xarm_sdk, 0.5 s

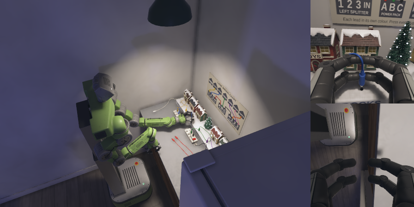R 292 -158 48, 0 0 -100, 100 0 0, 20, tips 19 -18 131, 18 18 131, -18 19 131, -18 -19 131. L 757 3 111, 100 -9 -3, -9 -100 1, 0, tips 18 5 129, 18 -4 130, -18 -11 128, -18 11 129. Base. Camera 77 -1041 1532, 21 67 -71, 93 -36 -7
right.set_servo_cartesian([292.1, -157.7, 48.5, 179.9, 0.2, 89.8])
right.set_gripper_position(137)
right.move_thumb(18.8, -18.2, 130.8)
right.move_index(18.4, 18.2, 130.8)
right.move_middle(-18.4, 18.6, 130.9)
right.move_ring(-18.4, -18.9, 130.6)
left.set_servo_cartesian([757.1, 3.1, 111.2, 157.1, -87.9, 17.7])
left.set_gripper_position(0)
left.move_thumb(17.7, 5.1, 129.4)
left.move_index(18.4, -4.1, 129.6)
left.move_middle(-18.4, -10.7, 128.4)
left.move_ring(-18.4, 11.1, 128.7)
base.move(0.0, 0.0, 0.0)

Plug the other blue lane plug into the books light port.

right.set_servo_cartesian([292.0, -157.8, 48.5, 179.9, 0.2, 89.8])
right.move_index(18.4, 18.1, 130.9)
right.move_middle(-18.4, 19.2, 131.0)
right.move_ring(-18.4, -18.7, 130.5)
left.set_servo_cartesian([755.9, 3.0, 85.2, 157.6, -86.9, 17.3])
left.move_thumb(18.3, -12.0, 115.3)
left.move_index(18.4, 22.3, 106.6)
left.move_middle(-18.4, 15.5, 108.8)
left.move_ring(-18.4, -15.4, 108.8)
